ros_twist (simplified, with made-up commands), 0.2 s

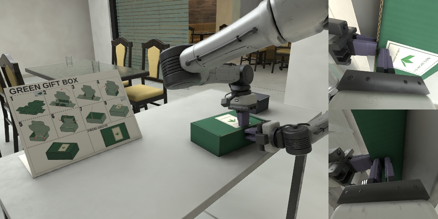R 386 49 58, 97 8 -23, -23 -3 -97, 12. L 423 52 90, -19 -2 -98, 98 8 -19, 0. Base. Camera -226 707 458, 84 -43 -33, -46 -89 -3

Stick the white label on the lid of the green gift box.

right_twist: {linear: {x: 0.000, y: 0.000, z: 0.000}, angular: {x: 0.00, y: 0.00, z: 0.00}}
right_gripper: {position: 0.012}
left_twist: {linear: {x: 0.000, y: 0.000, z: 0.000}, angular: {x: 0.00, y: 0.00, z: 0.00}}
left_gripper: {position: 0.000}
cmd_vel: {linear: {x: 0.000, y: 0.000}, angular: {z: 0.00}}
